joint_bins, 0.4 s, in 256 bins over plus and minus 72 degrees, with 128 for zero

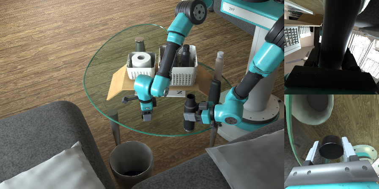R joints -1 103 36 -29 45 -126, 770 -124 16, 1 0 -100, -52 -86 0, 51. L joints 13 87 92 -68 -58 -11, 672 62 107, 48 -84 -26, 87 50 0, 51. Camera 1360 697 1031, -43 -62 -66, -79 61 -6

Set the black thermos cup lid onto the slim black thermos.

127 122 137 126 125 131 110 128 128 128 128 128 128 113
